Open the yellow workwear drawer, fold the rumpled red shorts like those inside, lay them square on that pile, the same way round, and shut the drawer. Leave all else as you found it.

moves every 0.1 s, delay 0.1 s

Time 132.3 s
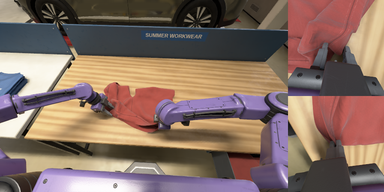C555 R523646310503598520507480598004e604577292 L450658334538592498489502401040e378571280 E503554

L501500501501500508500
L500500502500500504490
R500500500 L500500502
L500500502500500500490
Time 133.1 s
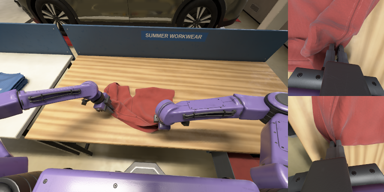C555 R523647310503598520507480598004e604577292 L451658335528596499489502401011e380569283 E503554

L500500500
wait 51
L498493496
L495486493
L492478489
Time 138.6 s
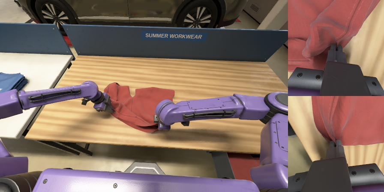C555 R523647310503598520507480598004e604577292 L450658335528596499489502401004e380569283 E503554

L491475487
L491473484
L492472483
L493473482
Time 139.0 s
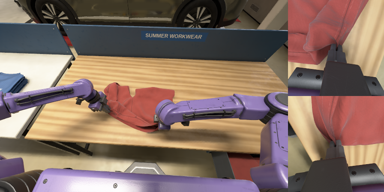C555 R523647310503598520507480598004e604577292 L448650330528596499489502401004e376567276 E503554

L494474482
L495477483
L496480486
L497487491
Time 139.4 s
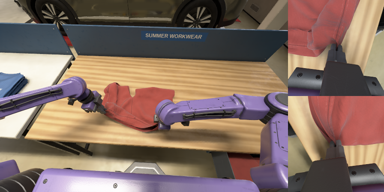C555 R523647310502598520507480598004e604577292 L445640324528596499489502401004e371566268 E503554

hold
hold
hold
hold
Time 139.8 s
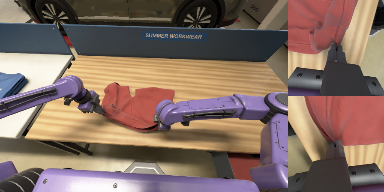C555 R523647310503598520507480598004e604577292 L444637322528596499489502401004e370567265 E503554

R501488504502500500500 L501490502502500500500
R503475508504500500500 L501480505504499499500
R504464511505500500500e506481497 L502470508506499499500
R505461511505500499500e505480495 L502468508506499499500
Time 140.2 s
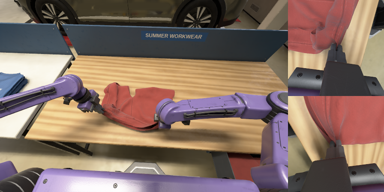C555 R523645310502598521507479597004e605575291 L445635322528596500489503401004e370566264 E503554

R505459512504500499500e504480496 L503465509507499499500
R506458514505500499500 L503465509507498499500
R507456515505500499500 L504463510507498499500
R508454516505500500500 L504461510506498499500
